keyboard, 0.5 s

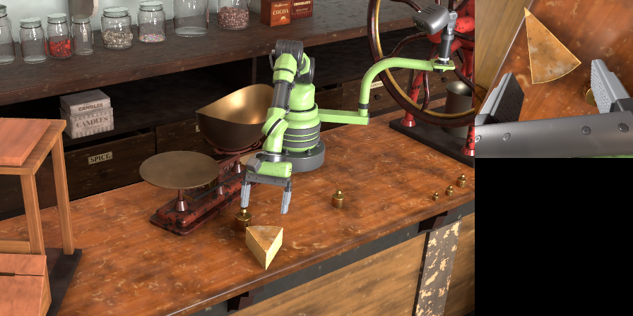R 78 781 1306, -11 91 -40, -97 -1 26, 82. Camera 890, 1 45 89, 100 -2 0

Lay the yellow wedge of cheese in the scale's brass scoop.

> a1 f24 s16 i1 q10
